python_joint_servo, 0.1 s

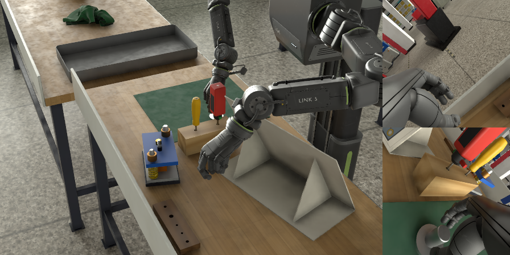R joints 54 71 -121 126 -18 -29 75, 280 -197 42, 3 2 -100, 71 71 3, 39, tips 13 14 104, 20 65 105, 5 65 105, -8 33 55, -18 32 50. L joints 112 82 -118 100 74 -50 31, 524 448 296, 0 0 -100, -100 -10 0, 24, tips 13 -21 105, 20 -58 106, 5 -58 105, -9 -34 55, -19 -34 49. Torso joints 897. Base. Camera 873 1370 1093, -25 -79 -56, -95 31 -1
right.servo_j([0.950, 1.233, -2.107, 2.207, -0.312, -0.506, 1.301])
right.gripper.move(0.039)
right.move_thumb(0.013, 0.014, 0.104)
right.move_index(0.020, 0.065, 0.105)
right.move_middle(0.005, 0.065, 0.105)
right.move_ring(-0.008, 0.033, 0.055)
right.move_little(-0.018, 0.032, 0.050)
left.servo_j([1.953, 1.426, -2.062, 1.748, 1.288, -0.868, 0.539])
left.gripper.move(0.024)
left.move_thumb(0.013, -0.021, 0.105)
left.move_index(0.020, -0.058, 0.106)
left.move_middle(0.005, -0.058, 0.105)
left.move_ring(-0.009, -0.034, 0.055)
left.move_little(-0.019, -0.034, 0.049)
torso.move(0.897)
base.move(0.000, 0.000, 0.000)

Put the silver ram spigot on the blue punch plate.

right.servo_j([0.949, 1.233, -2.107, 2.207, -0.312, -0.507, 1.301])
right.gripper.move(0.033)
right.move_thumb(0.013, 0.018, 0.104)
right.move_index(0.020, 0.061, 0.105)
right.move_middle(0.005, 0.062, 0.105)
left.move_thumb(0.012, -0.021, 0.105)
left.move_little(-0.018, -0.034, 0.048)
